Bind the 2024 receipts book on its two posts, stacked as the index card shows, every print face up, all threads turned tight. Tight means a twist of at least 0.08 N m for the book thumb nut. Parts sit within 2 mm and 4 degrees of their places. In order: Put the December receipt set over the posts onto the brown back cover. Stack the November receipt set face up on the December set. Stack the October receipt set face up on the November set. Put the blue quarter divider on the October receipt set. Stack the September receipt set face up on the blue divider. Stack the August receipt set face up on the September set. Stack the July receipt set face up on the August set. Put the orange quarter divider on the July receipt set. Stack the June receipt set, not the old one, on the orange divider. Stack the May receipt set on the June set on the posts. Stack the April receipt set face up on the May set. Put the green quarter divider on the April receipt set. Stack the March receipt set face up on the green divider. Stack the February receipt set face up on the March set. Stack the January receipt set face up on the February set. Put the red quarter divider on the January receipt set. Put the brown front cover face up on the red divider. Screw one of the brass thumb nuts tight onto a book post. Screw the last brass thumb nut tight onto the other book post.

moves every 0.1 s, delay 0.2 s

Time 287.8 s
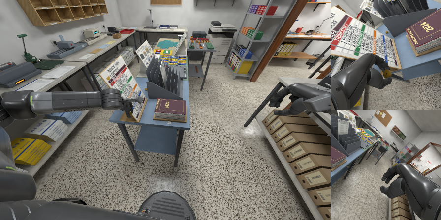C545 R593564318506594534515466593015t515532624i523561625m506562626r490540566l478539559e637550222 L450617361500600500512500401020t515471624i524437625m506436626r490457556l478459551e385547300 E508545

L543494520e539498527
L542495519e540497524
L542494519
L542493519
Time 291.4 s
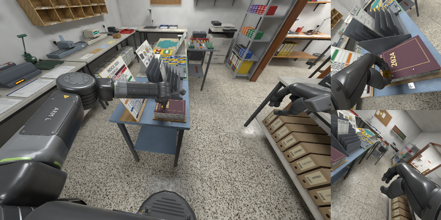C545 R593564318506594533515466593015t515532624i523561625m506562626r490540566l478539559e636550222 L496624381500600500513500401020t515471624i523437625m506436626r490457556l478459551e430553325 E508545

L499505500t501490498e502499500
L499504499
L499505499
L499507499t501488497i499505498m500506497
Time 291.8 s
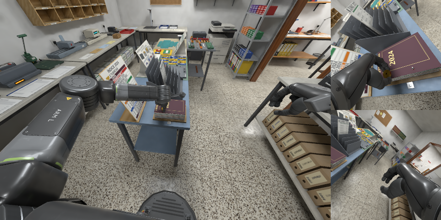C545 R593564318506594534515466593015t515532624i523561625m506562626r490540566l478539559e636550222 L496627381500600500513500401020t515471624i523437625m506436625r490457556l478459551e430554325 E508545

L498507499500504500500t501487496i499506498m500507497
L498503499500523500500
L498500498500542500500i499507498
L497500498500547500500t500485496i499508498m500508497e471495493
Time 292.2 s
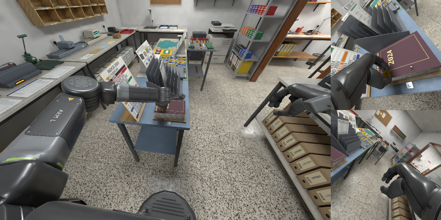C545 R593565318506594533515466593015t515532624i523561625m506562626r490540566l478539559e636550222 L496630381500600500511500401019t516471624i523437625m506436625r490457556l478459551e430555325 E508545

L497500498499542499500e483491496
L498501498499538500500t499486496
L498500498500535500500
L498500498500532499500
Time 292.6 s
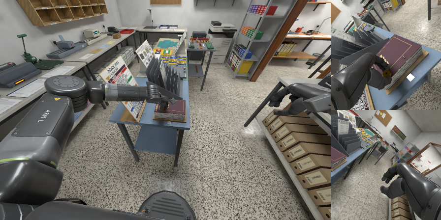C545 R592564318506594533515466593015t515532624i523561625m506562626r490540566l478539559e636550222 L497629381499600500456499410019t516470624i523436625m506436625r490457556l478459551e421553323 E508545

L498500499500531499500
L498500499500529499500e496526497
L498500499500519499500
L498500499500508500500
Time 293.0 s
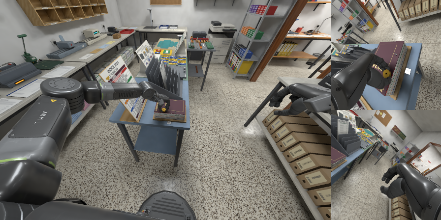C545 R593564318506594534515466593015t515532624i523561625m506562626r490540566l478539559e636550222 L496629381499600500421499439019t515470624i523437625m506436625r490457556l478459551e418556322 E508545

hold
hold
hold
L498501500t500493499i500504499m500504499
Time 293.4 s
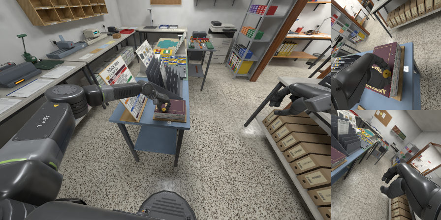C545 R593564318506594534515466593015t515532624i523561625m506562626r490540566l478539559e636550222 L496629381499600500411500454019t515470624i523437625m506436625r490457556l478459551e418560321 E508545

L498501501500500499500t500501500i500501500m500501500
L495501506500499499500i500499500m500499500
L491501511500498500500t500501500i499498500m500498500
L487501513500498500500t499501500i499498500m500497500
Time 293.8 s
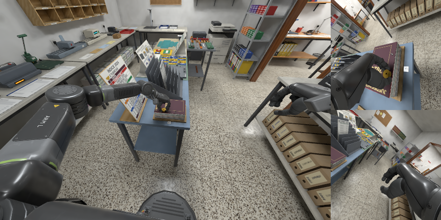C545 R593564318506594534515466593015t515532624i523561625m506562626r490540566l478539559e636550222 L496629381500600500411500454021t515472624i524437626m506435625r490457556l478459551e418561322 E508545

L486500509500498500500t500502500i499499499m500497500
L493499493500498500500t500504500i500497499m500496500r500501502l500500502
L502498478500497500500i500496499r500502506l500501503
L513498471t500503500r500501505l501502506
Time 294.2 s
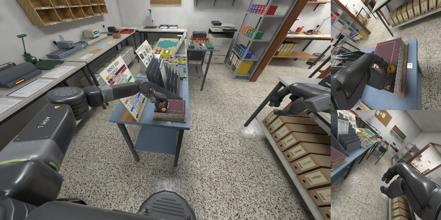C545 R592564318506594533515466593015t515532624i523561625m506562626r490540566l478539559e636550222 L492630385500600500413500451027t515474624i523432625m506432625r490457556l478459551e418562321 E508545

L520498473500498500500i501503499m500499500l500501504
L520499485500498500500i501504499r500500502l500500502
L516498500500498500500i501502500m500504499r500500502l500500502
L505499516500498500500i500501501r500500502
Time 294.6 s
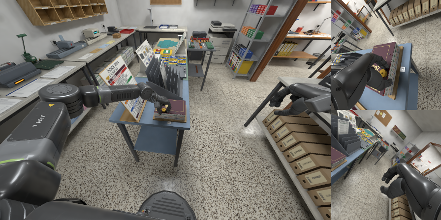C545 R593564318506594533515466593015t515532624i523561625m506562626r490540566l478539559e636550221 L498630376500600500415500448035t515477624i523428625m506427626r490459562l478460556e415559320 E508545

L495499525500498499500r500500502e511503503
L484499526500498500500r500500502l500500501e505504501
L478498523501498500500l500500501e500504500
L479499511501498500500t497494500r500501501
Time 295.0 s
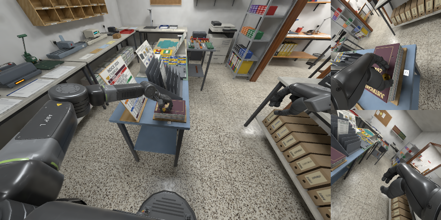C545 R593564318506594534515466593015t515532624i523561625m506562626r490540566l478539559e636550222 L500630381500600499416500446035t517479625i524429625m506430625r490459564l478460558e420560322 E508545

L484500496500497500500t499497500r500501501
L495499482t500499500l501501501
L504498474500498499500
L515498473501498499500
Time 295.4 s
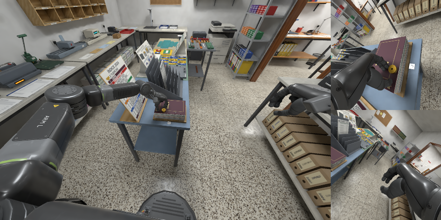C545 R593565318506594533515466593015t515532624i523561625m506562626r490540566l478539559e636550221 L492630385500600500418500443032t515476625i524429626m506430625r490460566l478460559e418561321 E508545

L521499477500498500500i500505499m500499500
L521500488499498500500t500501500m500502499
L514499502500498500500i500501500m500503499
L503499516500498500500m500501500
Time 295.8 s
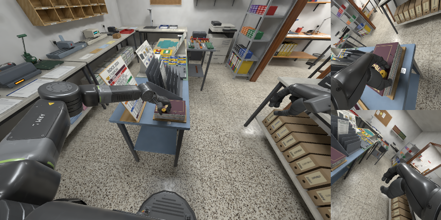C545 R593565318506594533515466593015t515532624i523561625m506562626r490540566l478539559e636550222 L498630376500600500420500440033t515477624i524429625m506428625r490460566l479461560e416557321 E508545

L492499524500498500500e509502503
L482499525500497500500
L475499521501497500500
L477499509t496494499
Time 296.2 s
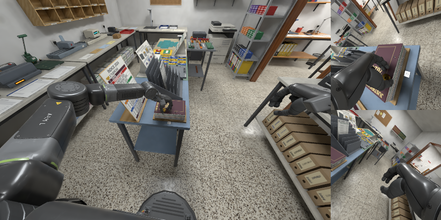C545 R593564318506594534515466593015t515532624i523561625m506562626r490540566l478539559e636550222 L500630381500600499421500438035t517479625i524430626m506429625r490460566l479461560e420558322 E508545

L484500495500498500500
L496499482500498500500t500499500
L507498475500497500500
L518498475
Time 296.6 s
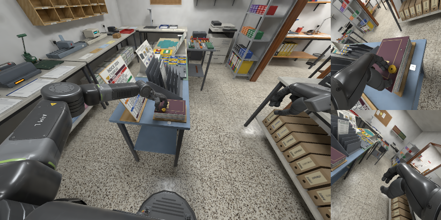C545 R593564318506594533515466593015t515532624i523561625m506562626r490540566l478539559e637550222 L492630384500600500424500435033t514477624i524430626m506429625r490460566l479461560e417558321 E508545

L524500478500498500500
L521500490500498500500i500504499
L514499503500498500500i500501499e517498506
L501499517500498500500
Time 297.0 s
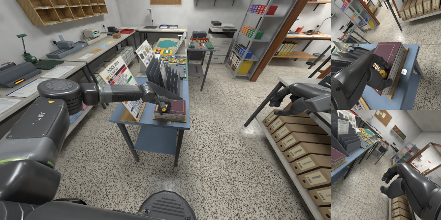C545 R593564318506594533515466593015t515532624i523561625m506562626r490540566l478539559e636550222 L499630376500600500426500433033t515477624i524429626m506428625r490460566l479461560e417555321 E508545

L489499523500498500500i500499500
L478499523500497500500
L473499518
L477499507501498499500t496495499
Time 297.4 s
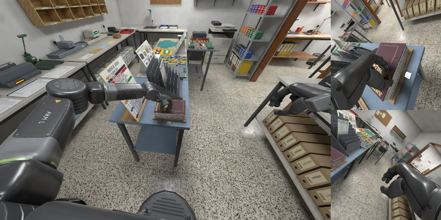C545 R592564318506594534515466593015t515532624i523561625m506562626r490540566l478539559e636550222 L499630382500600499428500430036t519481625i524430625m506429625r490460566l479461560e421556323 E508545

L485500494500498500500
L498499482500497500500t500499500
L510498475
L520498476500498500500e507492503
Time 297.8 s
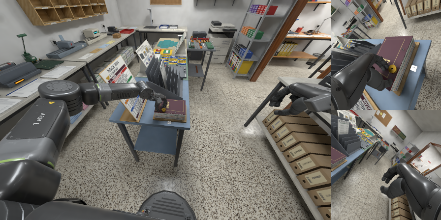C545 R593564318506594533515466593015t515532624i523561625m506562626r490540566l478539559e637550222 L491630384500600500431500428033t515477624i524429625m506429625r490460566l479461560e417556321 E508545

L525499481500498500500
L522500492500498500500i500504500
L514500505500498500500i500501500m500503499
L499499517500498500500m500501500
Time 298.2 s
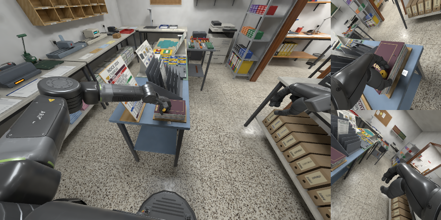C545 R593564318506594533515466593015t515532624i523561625m506562626r490540566l478539559e636550222 L499630376500600500433500426033t515477624i524429625m506428625r490460566l479461560e418554321 E508545

L487499522500498500500
L477499521500497500500
L472499516
L475499506501498499500t495494499
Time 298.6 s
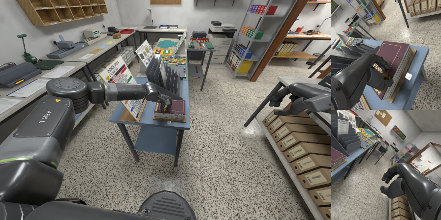C545 R592564318506594534515466593015t515532624i523561625m506562626r490540566l478539559e636550222 L499630383500600500435500424036t519481625i524430625m506429625r490460566l479461560e421555323 E508545

L485499493500498499500e487495496
L500499482500497500500t500499500
L513498476t501501500
L522499478500498500500
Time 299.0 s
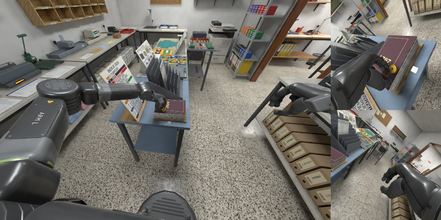C545 R593564318506594533515466593015t515532624i523561625m506562626r490540566l478539559e637550222 L491630384501600500438500422032t514476624i524430625m506430625r490460566l479461560e416555321 E508545

L526500483500498500500
L523500494500498500500
L514499506500498500500
L498499517500498500500
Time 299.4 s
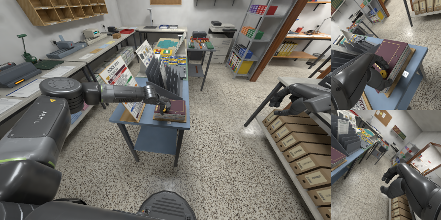C545 R593564318506594533515466593015t515532624i523561625m506562626r490540566l478539559e636550222 L500630377500600500441500420034t515477624i524429625m506428626r490460566l479461560e418554322 E508545

L484499521500498500500e500500500
L474499518500497500500e492499498
L470498513500497500500t497498500e488497497
L476499503t495494499
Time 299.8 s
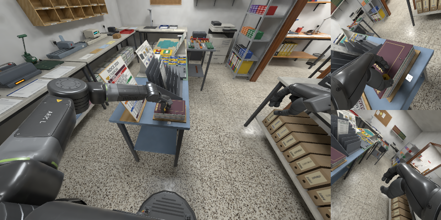C545 R592564318506594534515466593015t515532624i523561625m506562626r490540566l478539559e636550222 L499630382500600500443500418034t518479625i524429625m506429625r490460566l479461560e422555323 E508545

L486499492500498500500t498497500
L501500482500498500500t500499500
L514499478500497500500t501500500
L524498481
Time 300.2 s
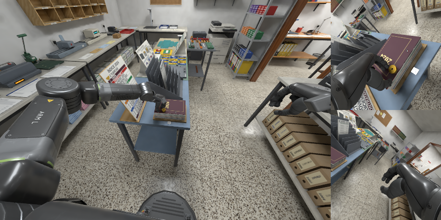C545 R593564318506594533515466593015t515532624i523561625m506562626r490540566l478539559e637550222 L491630383500600500446500416032t514477624i524429625m506429625r490460566l479461560e417554321 E508545

L529499486500498500500
L523499496500498500500
L513499507500498500500
L496499517500498500500
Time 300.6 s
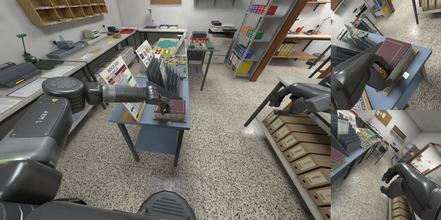C545 R593564318506594533515466593015t515532624i523561625m506562626r490540566l478539559e636550222 L500630377500600500449500414033t515477624i524429625m506428626r490460566l479461560e420554322 E508545

L483500519500498500500e498498499
L472499516500497499500e487497496
L468498511t497499500e484497496
L474499501501498500500t494495499
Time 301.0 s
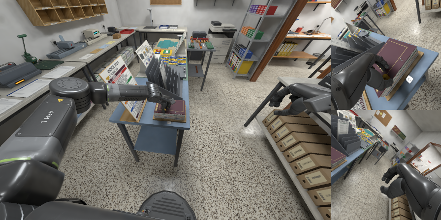C545 R592564318506594534515466593015t515532624i523561625m506562626r490540566l478539559e636550222 L498630383500600499451499413036t520480625i524429625m506429625r490460566l479461560e423555323 E508545

L486499492501498500500t498497500
L494499491t500499500
L498499495
hold
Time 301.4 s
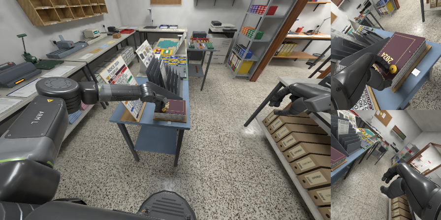C545 R593564318506594533515466593015t515532624i523561625m506562626r490540566l478539559e637550222 L491630383500600500454500411033t514477624i524429625m506429625r490460566l479461560e417554321 E508545

hold
hold
hold
L508499491500499500500
L518499483500498500500
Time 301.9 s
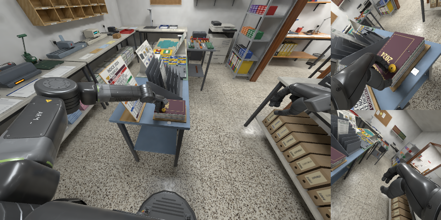C545 R593564318506594534515466593015t515532624i523561625m506562626r490540566l478539559e636550222 L490630382500600500454500411032t515477624i524429625m506429625r490460566l479461560e416554321 E508545

L527499483500498500500
L530500489499498500500
L523499499499498500500
L512499508500498500500
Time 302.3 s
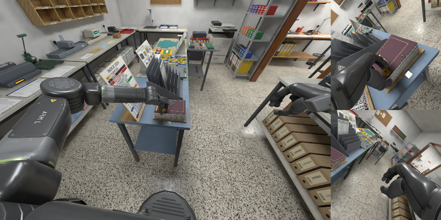C545 R593564318506594533515466593015t515532624i523561625m506562626r490540566l478539559e637550222 L498630378500600501457500410034t515477624i524428625m506427626r490460566l479461560e419554322 E508545

L494499516500498500500e505499501
L481499517500498499500e495499499
L471498514501497499500e485497496
L468499508501497500500
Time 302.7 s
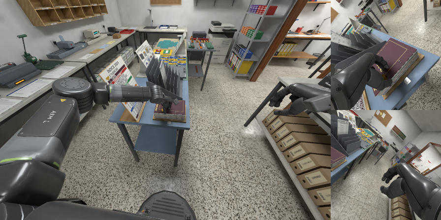C545 R592564318506594534515466593015t515532624i523561625m506562626r490540566l478539559e636550222 L500630382500600500459499409033t515477624i524429625m506429625r490460566l479461560e424556324 E508545

L474498499t495495499
L488500489500498500500
L505499483500498500500t500499500
L519499481500498500500t501500500
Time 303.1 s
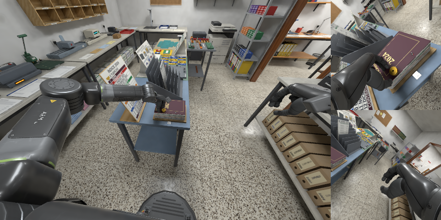C545 R593564318506594533515466593015t515532624i523561625m506562626r490540566l478539559e637550222 L491630383500600500462500407033t515477624i524429625m506429625r490460566l479461560e418555322 E508545

L528499485500498500500
L531500491500498500500e524501507
L523499501500498500500e525500507
L510499510500498500500
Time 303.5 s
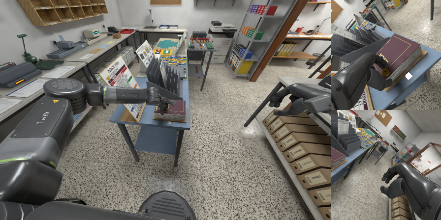C545 R593564318506594533515466593015t515532624i523561625m506562626r490540566l478539559e636550222 L498630378500600500466501406034t515477624i524428625m506426626r490460566l479461560e420555322 E508545

L492499516500497500500
L478500516
L470499511500498500500
L467499505500498500500t497499500
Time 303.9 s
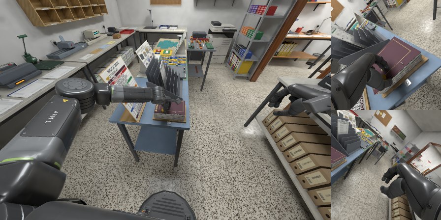C545 R592565318506594533515466593015t515532624i523561625m506562626r490540566l478539559e636550222 L500630382500600500469500405033t516477624i524429625m506429625r490460566l479461560e426556324 E508545

L475499497500497500500t494494499
L490499488t498497500
L507498483500498500500t500499500e502495501
L520498483500498500500
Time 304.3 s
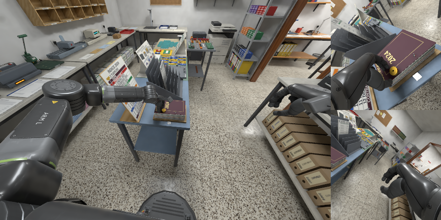C545 R593565318506594533515466593015t515532624i523561625m506562626r490540566l478539559e637550222 L490630383500600500472500404033t514477624i524429625m506429625r490460566l479461560e419556322 E508545

L529499489500498500500
L531500495500498500500
L522499503500498500500
L509499510500498500500
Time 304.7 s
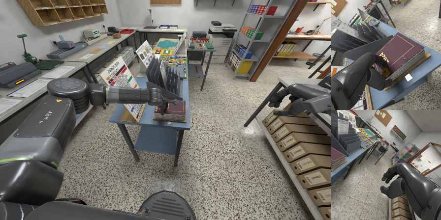C545 R593565318506594533515466593015t515532624i523561625m506562626r490540566l478539559e636550222 L498630378500600500475500403034t515477624i524429625m506427626r490460566l479461560e422555323 E508545

L491499515500498500500
L477499514500498500500
L468499508500497499500e481496496
L467499502501497500500
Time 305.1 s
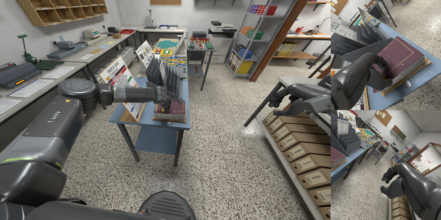C545 R592565318506594534515466593015t515532624i523561625m506562626r490540566l478539559e636550222 L500630383500600500478500403032t515477624i524429625m506429625r490460566l479461560e427557324 E508545

L475499495501497500500t495495499
L490499487500498500500
L508499484500498500500t500499500
L522499485500498500500
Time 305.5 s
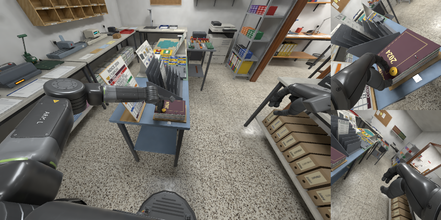C545 R592564318506594534515466593015t515532624i523561625m506562626r490540566l478539559e636550222 L491630383500600500481500402033t515478624i524429625m506429625r490460566l479461560e420555322 E508545

L530499491500498500500t501500500
L531500498500498500500
L522499506500498500500e526501506
L508499511500498500500
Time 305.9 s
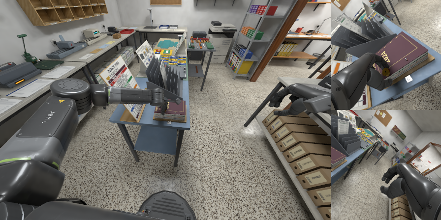C545 R593564318506594533515466593015t515532624i523561625m506562626r490540566l478539559e636550222 L498630378500600501485501401034t515477624i524428625m506427626r490460566l479461560e424556323 E508545

L489498514500498500500
L476499512500498499500
L467500506500497499500
L467500499500497500500t497499500
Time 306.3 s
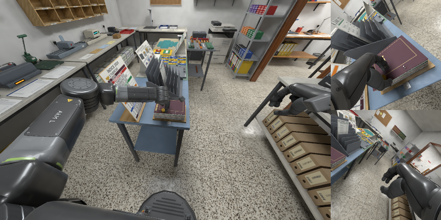C545 R592564318506594534515466593015t515532624i523561625m506562626r490540566l478539559e636550222 L500630383500600500487500401032t516477624i524429625m506429625r490460566l479461560e429556325 E508545

L476500492t494495499e481495495
L492499486500498500500
L510499485500498500500t500499500
L523499488500498500500
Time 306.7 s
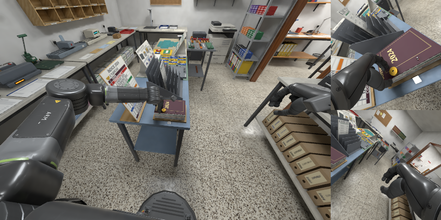C545 R592564318506594534515466593015t515532624i523561625m506562626r490540566l478539559e637550222 L490630382500600500490500400033t515477624i524429625m506429625r490460566l479461560e421556322 E508545

L530499494500498500500
L531499501500498500500
L521499507500498500500
L506499512500498500500
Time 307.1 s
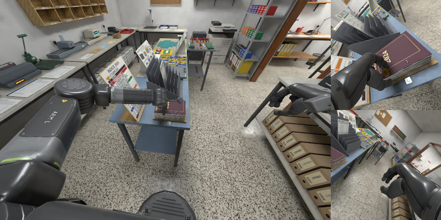C545 R593564318506594533515466593015t515532624i523561625m506562626r490540566l478539559e636550222 L499630379500600500494500400034t515477624i524429625m506427626r490460566l479461560e426556324 E508545

L487499513500498500500e499497500
L475499510500498500500
L468498503500497500500
L467499495500497500500
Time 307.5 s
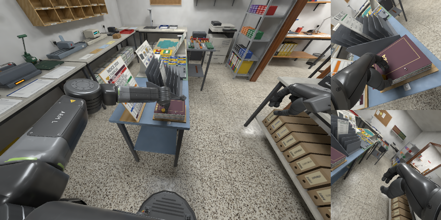C545 R592564318506594534515466593015t515532624i523561625m506562626r490540566l478539559e636550222 L499630383500600500497500400033t515477624i524429625m506429625r490460566l479461560e431558325 E508545

L474500490501497500500t492496499
L491500486500498500500t496496499
L511500486500498500500t499499500
L525499490500498500500e520499505
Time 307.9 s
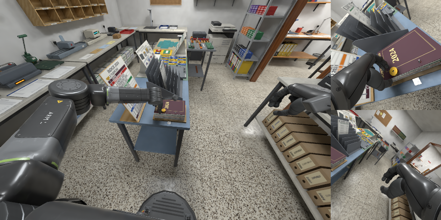C545 R592564318506594534515466593015t515532624i523561625m506562626r490540566l478539559e636550222 L490630381500600501501501400033t515477624i524429625m506429625r490460566l479461560e422557323 E508545

L531499497500498500500t501501500
L532499503499498500500
L520499509
L505499513500498500500
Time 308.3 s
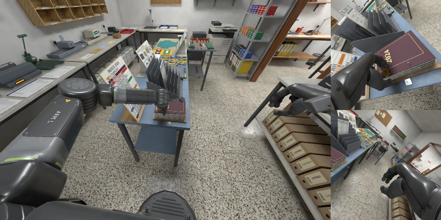C545 R593565318506594533515466593015t515532624i523561625m506562626r490540566l478539559e636550222 L499630379500600500504500400034t514477624i524429625m506427626r490460566l479461560e428557324 E508545

L486498513501498500500
L474499507501498500500
L471499499500497500500e477495496
L476499492500497500500t498498500e482494497
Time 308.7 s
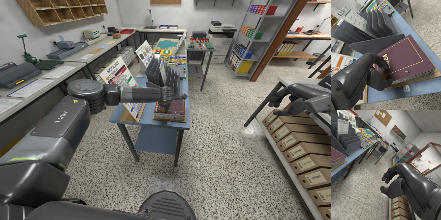C545 R592565318506594533515466593015t515532624i523561625m506562626r490540566l478539559e636550222 L499630384500600500507500400033t515478624i524429625m506429625r490460566l479461560e433558325 E508545

L490498492500497500500t495495500
L506499494
L512500497500498500500t500499500
L508500499
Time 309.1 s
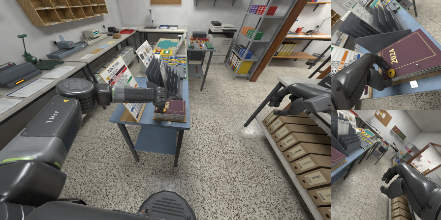C545 R593564318506594534515466593015t515532624i523561625m506562626r490540566l478539559e637550222 L494630382500600500510500401033t515477624i524429625m506429625r490460566l479461560e427557324 E508545

hold
L499499499500499500500
hold
hold
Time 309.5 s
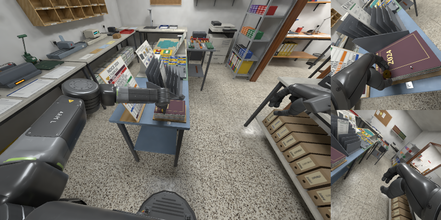C545 R593565318506594533515466593015t515532624i523561625m506562626r490540566l478539559e636550222 L496630381500600500512500401032t515477624i524429625m506429625r490460566l479461560e430557325 E508545

hold
Lt500495500i500504500m500505500
hold
Lt500495500i500504500m500505500
